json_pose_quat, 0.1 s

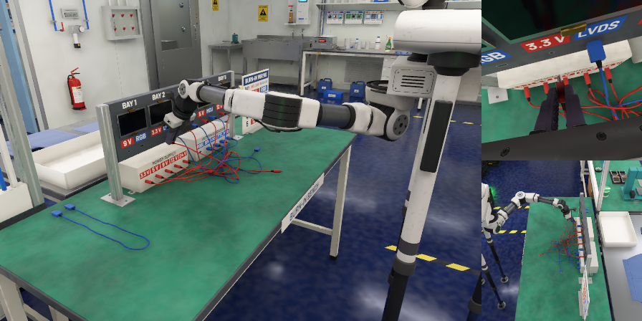R 924 154 168, 51 -5 -86, -8 -100 1, 11. Base. Camera 165 1074 587, 42 -82 -39, -89 -46 -1
{"arm": {"position": [0.924, 0.154, 0.168], "rotation": [0.017, 0.964, -0.037, 0.264], "gripper": 0.011}, "base": [0.000, 0.000, 0.000]}

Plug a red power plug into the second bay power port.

{"arm": {"position": [0.940, 0.154, 0.169], "rotation": [0.014, 0.963, -0.029, 0.267], "gripper": 0.000}}
